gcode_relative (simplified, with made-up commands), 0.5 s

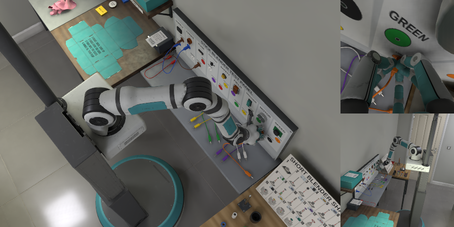R 615 -366 145, 68 -13 -72, -39 -90 -21, 9, tips 0 -13 141, 8 -3 139, 6 8 139, -4 14 142, -12 -10 142. Base. Camera -69 -649 1692, 25 38 -89, 75 -66 -7

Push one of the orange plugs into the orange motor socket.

G91 G1 X-0.4 Y0.2 Z0.3 A0.0 B0.0 C0.0 S44.6
M100 (thumb) 0.0 -7.6 2.1
M100 (index) 17.1 -6.5 5.5
M100 (middle) 5.2 8.0 3.1
M100 (ring) -7.3 8.3 3.4
M100 (little) -10.4 -1.3 4.0
M100 (base) -0.3 0.1 0.0
